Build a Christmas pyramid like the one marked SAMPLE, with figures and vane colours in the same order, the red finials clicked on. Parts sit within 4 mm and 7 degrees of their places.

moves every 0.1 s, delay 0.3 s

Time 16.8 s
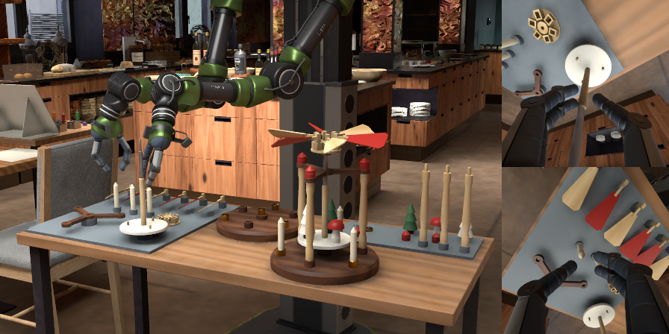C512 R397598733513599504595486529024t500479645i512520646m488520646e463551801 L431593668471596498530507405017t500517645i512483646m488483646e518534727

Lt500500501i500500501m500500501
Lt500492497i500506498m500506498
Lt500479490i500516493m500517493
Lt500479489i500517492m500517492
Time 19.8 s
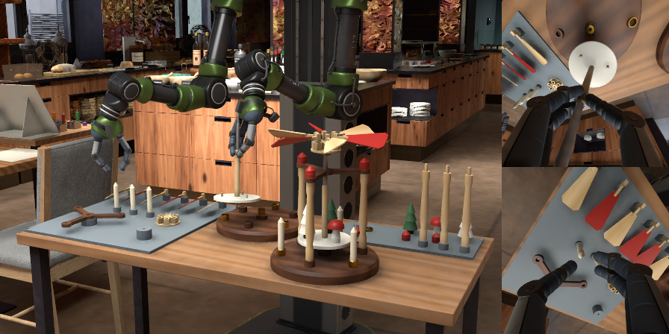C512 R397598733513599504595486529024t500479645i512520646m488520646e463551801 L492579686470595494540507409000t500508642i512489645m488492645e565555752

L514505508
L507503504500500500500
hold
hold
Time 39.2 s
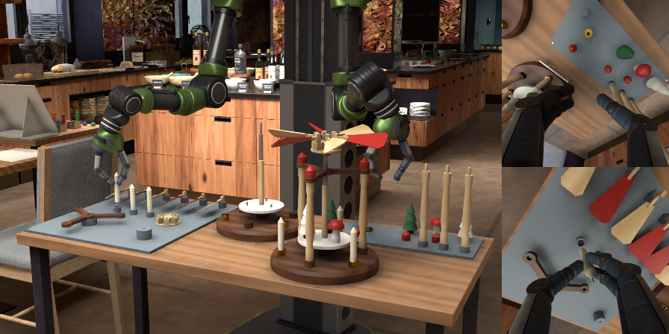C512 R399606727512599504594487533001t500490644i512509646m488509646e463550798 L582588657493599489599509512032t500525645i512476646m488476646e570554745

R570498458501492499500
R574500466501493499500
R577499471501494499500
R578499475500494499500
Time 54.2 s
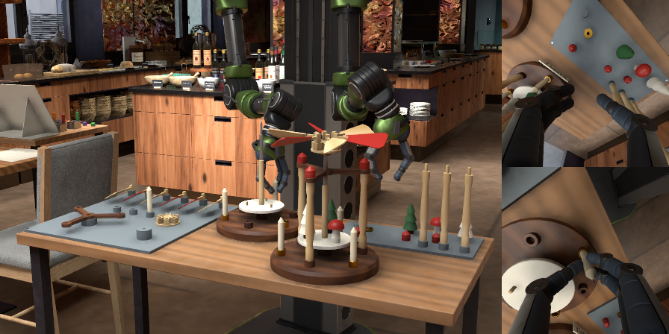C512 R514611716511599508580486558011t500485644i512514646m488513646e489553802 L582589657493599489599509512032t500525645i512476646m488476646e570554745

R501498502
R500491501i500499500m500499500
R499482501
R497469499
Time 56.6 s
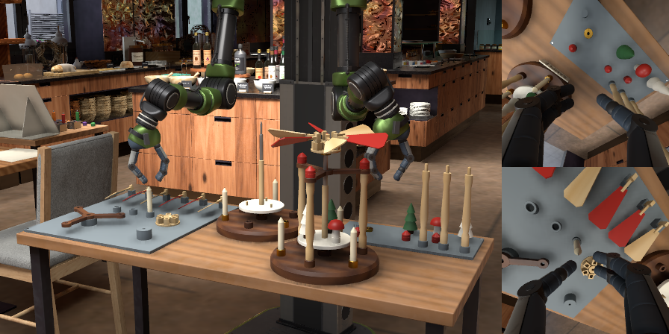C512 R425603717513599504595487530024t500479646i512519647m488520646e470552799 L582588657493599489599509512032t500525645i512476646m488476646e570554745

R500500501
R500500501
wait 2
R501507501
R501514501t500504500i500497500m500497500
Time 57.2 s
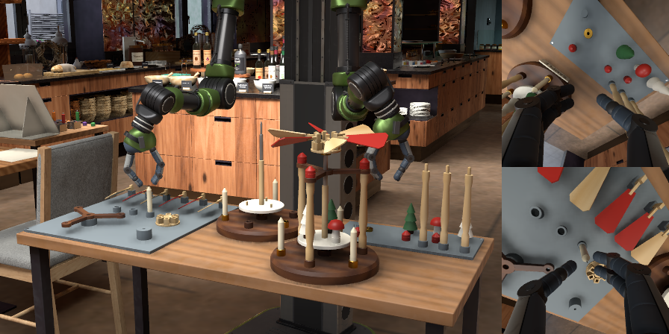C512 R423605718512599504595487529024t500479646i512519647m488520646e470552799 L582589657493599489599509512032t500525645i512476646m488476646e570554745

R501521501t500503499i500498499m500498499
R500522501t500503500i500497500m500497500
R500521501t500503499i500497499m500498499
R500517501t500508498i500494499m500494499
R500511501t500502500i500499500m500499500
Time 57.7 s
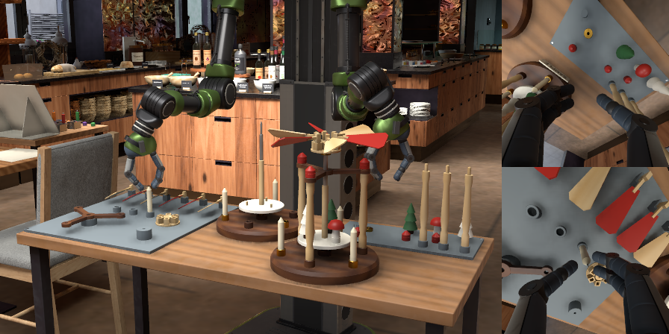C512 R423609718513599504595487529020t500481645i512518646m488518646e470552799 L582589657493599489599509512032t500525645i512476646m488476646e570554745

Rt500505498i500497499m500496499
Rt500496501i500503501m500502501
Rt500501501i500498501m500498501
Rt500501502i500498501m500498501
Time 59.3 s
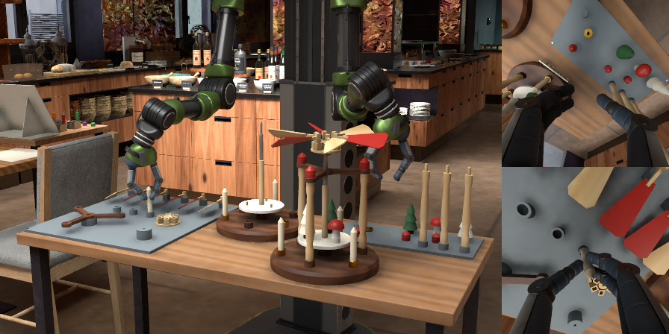C512 R423616718512599504595487529001t500491645i512509647m488509646e470552799 L582589657493599489599509512032t500525645i512476646m488476646e570554745

R500493501t500511495i500490496m500490496
R501485500
R505475497500499500500t500512495
R511468492501498500500
R526467480502496499500
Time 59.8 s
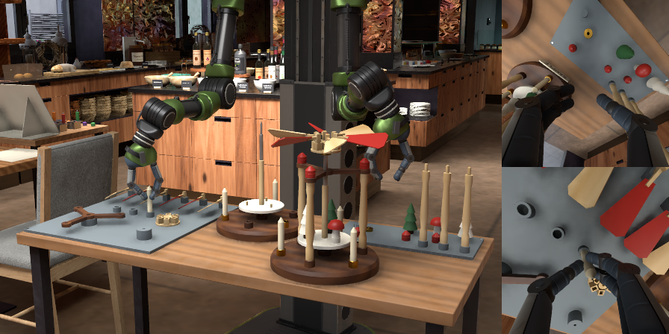C512 R423615718512599504595487529001t500491645i512509647m488509646e470552799 L582589657493599489599509512032t500525645i512476646m488476646e570554745

R542471468502494498500
R555478459503493498500
R562484455502492498500
R565488453502492499500
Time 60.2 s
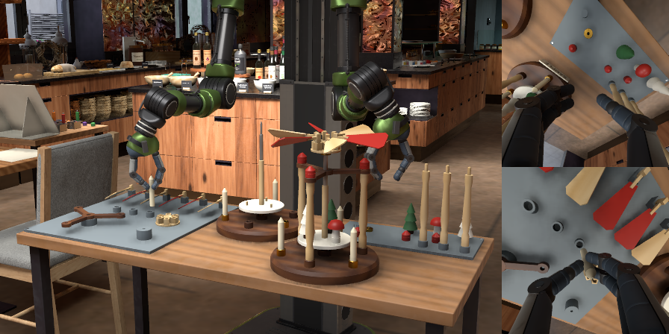C512 R428605713513599505594487532001t500491645i512509647m488509646e471551795 L582588657493599489599509512032t500525645i512476646m488476646e570554745

R567490454501492499500
R568492455500493500500
R569493458500493500500
R571494461499493500500
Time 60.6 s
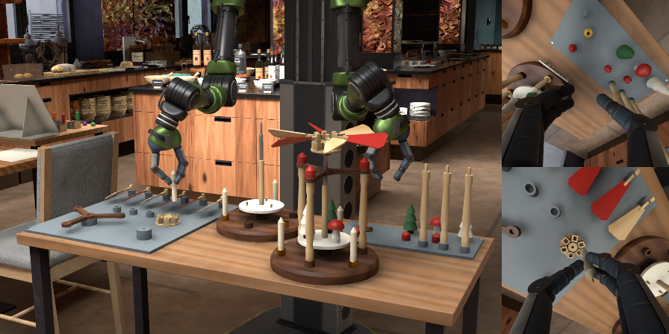C512 R448600698513599509591484539001t500491645i512509647m488509646e475547783 L582589657493599489599509512032t500525645i512476646m488476646e570554745

R573495465499493500500
R575496470498494500500
R577497474498494500500
R578500480498494500500
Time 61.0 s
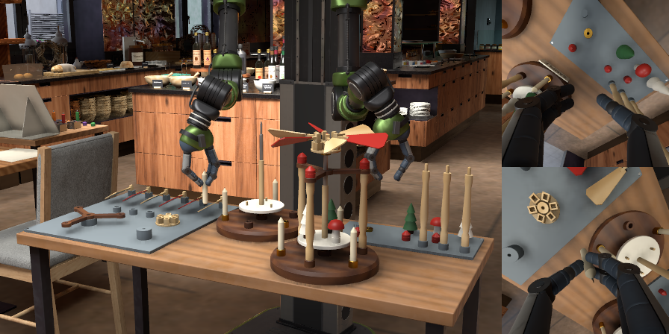C512 R471598684512599510587485547001t500491645i512509647m488509646e482541772 L582589657493599489599509512032t500525645i512476646m488476646e570554745

R577504485498493500500
R570509492498494500500
R560514496498495499500
R543517500498496499500
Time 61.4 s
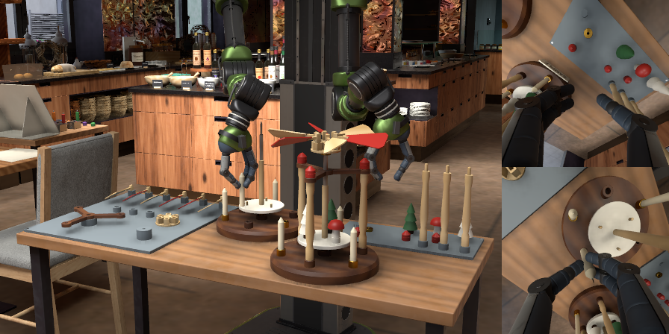C512 R494597675511599510584486552001t500491645i512509647m488509646e490535765 L582589657493599489599509512032t500525645i512476646m488476646e570554745

R527517501
R513511502
R505506502
hold
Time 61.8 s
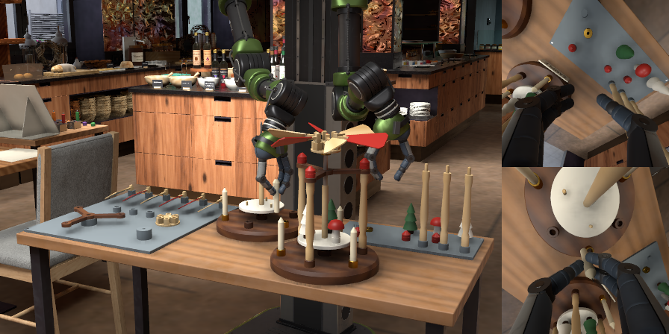C512 R515602673510599509581487558001t500491645i512509647m488509646e499530760 L582589657493599489599509512032t500525645i512476646m488476646e570554745

hold
hold
hold
R500500502
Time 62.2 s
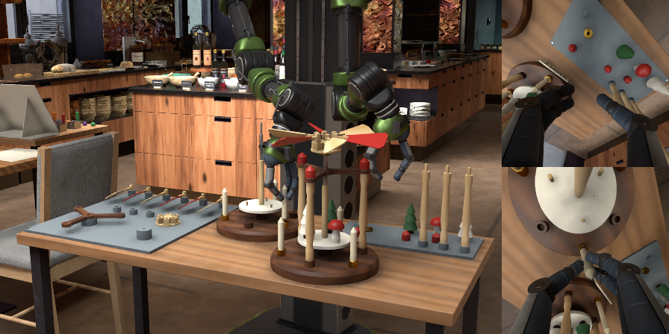C512 R518605673511599508580487559001t500491645i512509647m488509646e501529759 L582589657493599489599509512032t500525645i512476646m488476646e570554745

R500502502
R500503503500500499500
R500503502
R500504502
R500505501
R500506501
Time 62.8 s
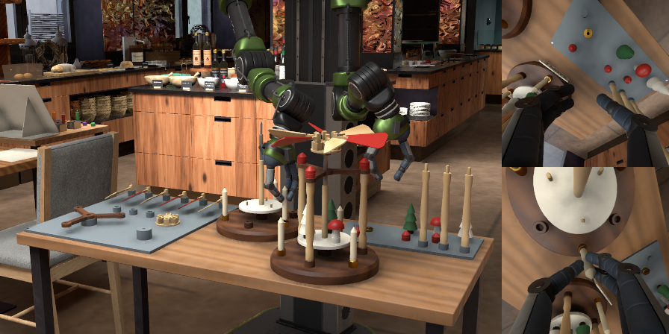C512 R518606673511599508580487559001t500491645i512509647m488509646e501529759 L582589657493599489599509512032t500525645i512476646m488476646e570554745

R500506502
R499507502
R500506501
R500506501
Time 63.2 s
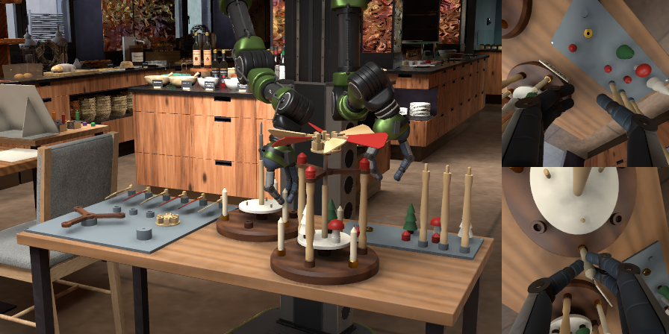C512 R518607673511599508580486559001t500491645i512509647m488509646e501528759 L582589657493599489599509512032t500525645i512476646m488476646e570554745

R500506502
R499506502
R500504502
hold
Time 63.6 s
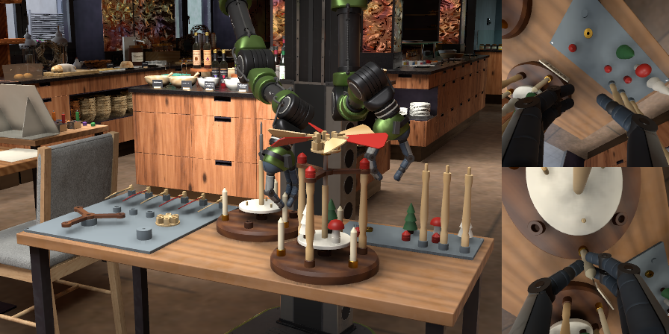C512 R518610673511599508580486559001t500491645i512509647m488509646e501527758 L582589657493599489599509512032t500525645i512476646m488476646e570554745

hold
R500499501
hold
hold
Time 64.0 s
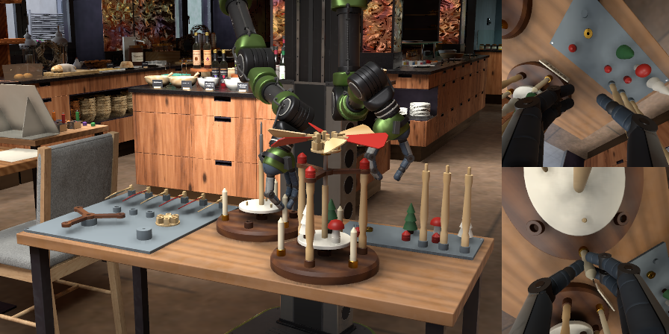C512 R518611673511599508580486559001t500491645i512509647m488509646e501527757 L582588657493599489599509512032t500525645i512476646m488476646e570554745

hold
hold
hold
R499500503t500509496i500492497m500492497
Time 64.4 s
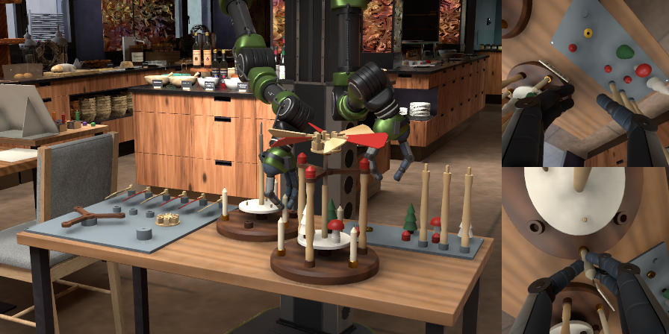C512 R518611672511599508580486559001t500491645i512509647m488509646e501526757 L582589657493599489599509512032t500525645i512476646m488476646e570554745

R499501503t500503499i500497499m500497499
Rt500499500i500501500m500501500
R500502502t500498500i500502500m500502500
Rt500497500i500503500m500503500
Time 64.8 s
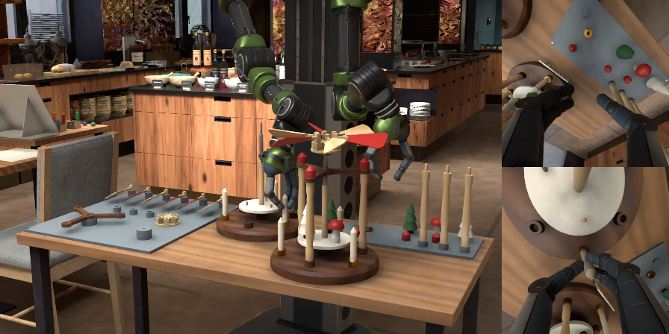C512 R518611673511599508580486559001t500491645i512509647m488509646e501527757 L582589657493599489599509512032t500525645i512476646m488476646e570554745

R501502503t500496500i500504500m500504500
Rt500490500i500510500m500510500
R501497502i500510500m500510500
R500491502i500506500m500506500
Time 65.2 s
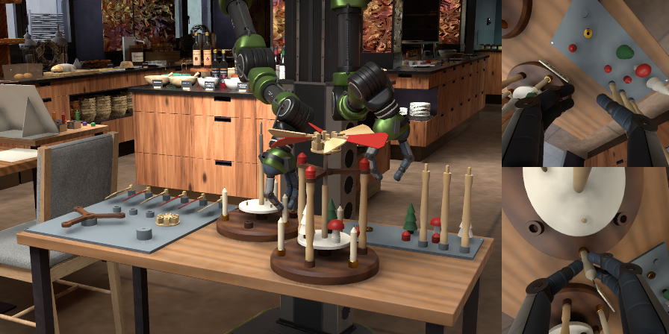C512 R518612673511599508580486559006t500488645i512511647m488512646e501527757 L582589657493599489599509512032t500525645i512476646m488476646e570554745

R499483501
R497469500m500499500
R491457499500502500500t500497501i500502500m500502500
R471457498499506501500
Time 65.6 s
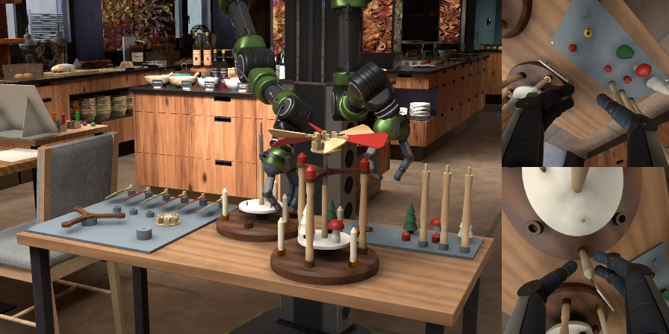C512 R519610673512599508580486559024t500479645i512520647m488521646e501528759 L582589657493599489599509512032t500525645i512476646m488476646e570554745

R447466498499511501500i500502500
R429479502499515501500t500499500
R420490509500518501500
R419498519501520500500
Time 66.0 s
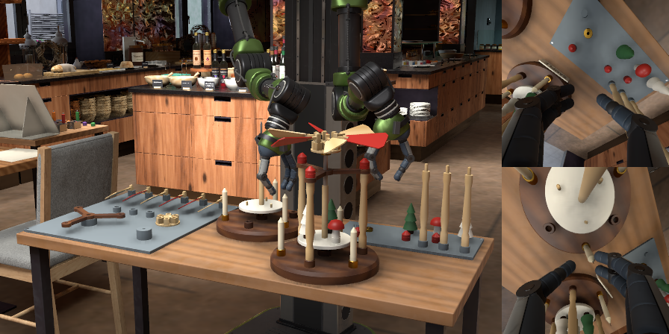C512 R514598672511599507582487556028t500477646i512522647m488522646e499531761 L582589657493599489599509512032t500525645i512476646m488476646e570554745

R421503529502521500500
R426507539502522500500
R430510546503522500500
R434511553503522500500
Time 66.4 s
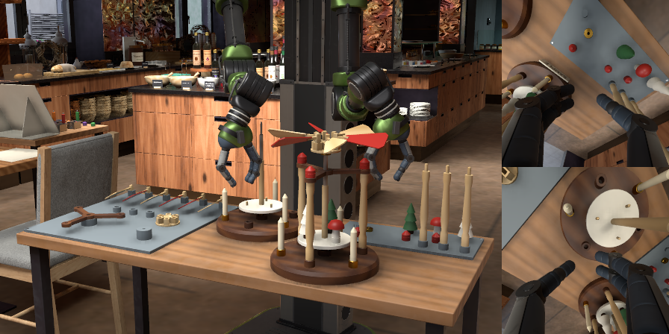C512 R488595675512599504592487538029t500476646i512522647m488522646e489535765 L582589657493599489599509512032t500525645i512476646m488476646e570554745

R437510556504523499500
R439509560503524499500
R441508561503524499500
R443507564503525500500
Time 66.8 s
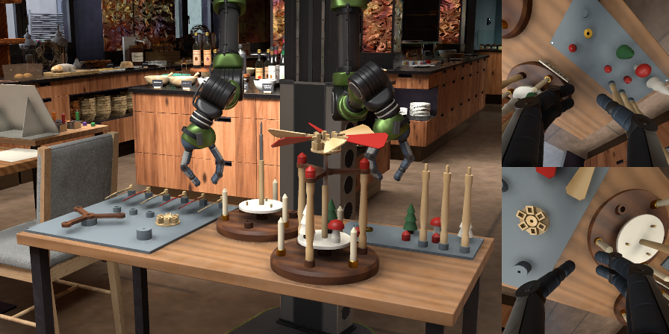C512 R464598690514599504598486513029t500476646i512522647m488522646e480543775 L582589657493599489599509512032t500525645i512476646m488476646e570554745

R445505565503526500500
R447504567503527499500
R449504569502527499500
R452505571502528500500
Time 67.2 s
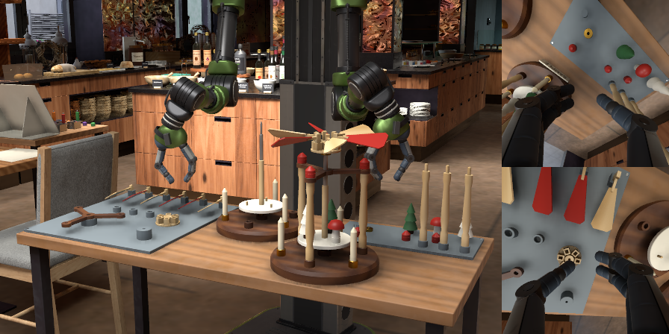C512 R443601713516599502597484481029t500476646i512522647m488522646e473550792 L582589657493599489599509512032t500525645i512476646m488476646e570554745

R454507573502530500500
R456509574502532501500
R458510574501533501500
R461512575501535501500
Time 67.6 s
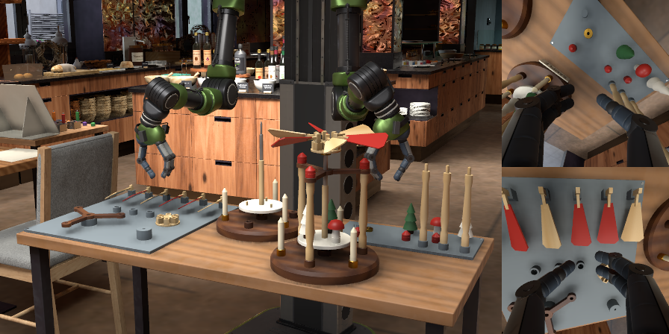C512 R428602733518598499587484454029t500476646i512522647m488522646e472552801 L582589657493599489599509512032t500525645i512476646m488476646e570554745

R463514575501536502500
R466517576501538502500
R470520576502538503500
R473522575502539503500
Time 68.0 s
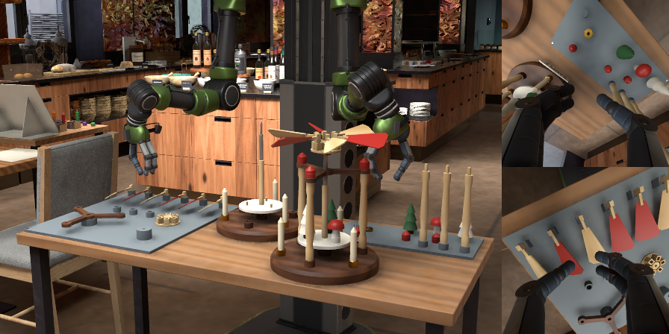C512 R413606760515598492560484421029t500476646i512522647m488522646e473554813 L582588657493599489599509512032t500525645i512476646m488476646e570554745

R476524573503539503500
R479526571503540502500
R482527570504540502500
R484526569504539502500
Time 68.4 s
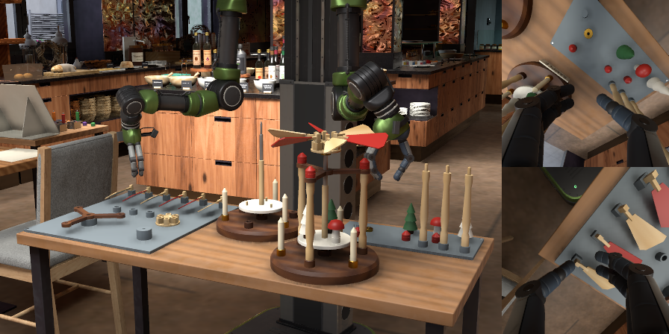C512 R404612782509599488526486404029t500476646i512522647m488522646e476555818 L582588657493599489599509512032t500525645i512476646m488476646e570554745

R486525567505538503500
R489522562505535503500
R491519555505531503500
R493514543504524502500
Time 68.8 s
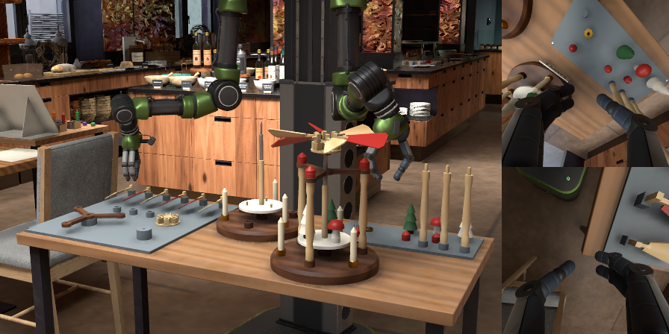C512 R397621805502599489481489402029t500476646i512522647m488522646e475555820 L582588657493599489599509512032t500525645i512476646m488476646e570554745

R495510531503518501500
R497506518
R499503508501505501500
R500500503
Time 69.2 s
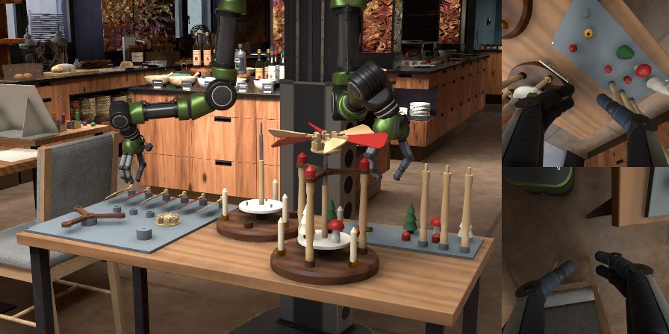C512 R394627823496600494448493415029t500476646i512522647m488522646e471555821 L582588657493599489599509512032t500525645i512476646m488476646e570554745

hold
R501499501500500500500
hold
R500498501 L501497501
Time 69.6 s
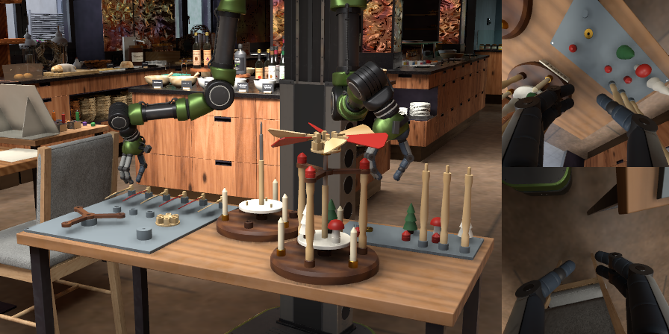C512 R394628825495600495444493417029t500476646i512522647m488522646e471554821 L582588657493599489599509512032t500525645i512476646m488476646e570554745

R500492500e499492500 L501491501e500492500
R500483500e499483500 L501483501e500483500
R500473500e500476500 L500474500e500475499
R501467501e500473500 L500468501e500473498
R501468501e500473500 L500469501e500473498
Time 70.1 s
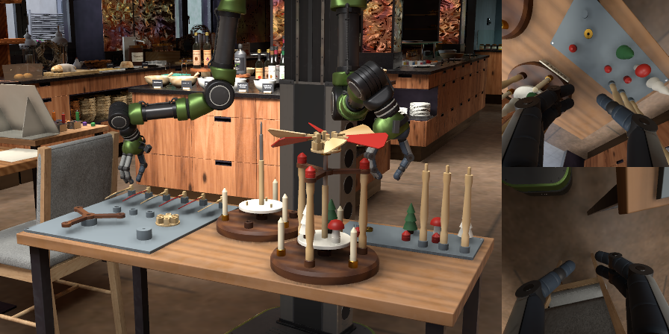C512 R394627825496600495444493417029t500476646i512522647m488522646e471552821 L582587657493599489599509512032t500525645i512476646m488476646e570552745

R501471501e500473500 L501471501e500473499
R501474501e499473500 L501473500e500473499
R500474501e499473500 L501473500e500473500
R500477501e499473500 L501476501e500473501
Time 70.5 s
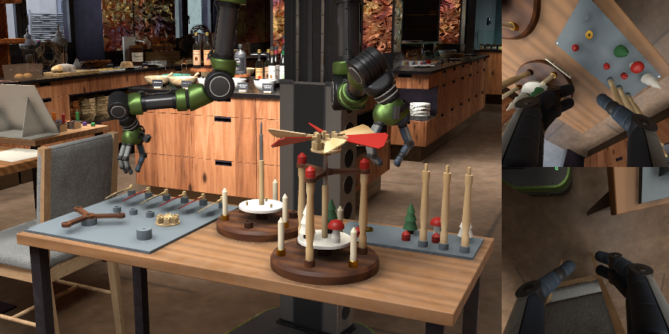C512 R394618825496600495444493417029t500476646i512522647m488522646e471546821 L582578657493599489599509512032t500525645i512476646m488476646e570546745

R500483500e498477500 L501483501e500478502
R501491500
hold
hold
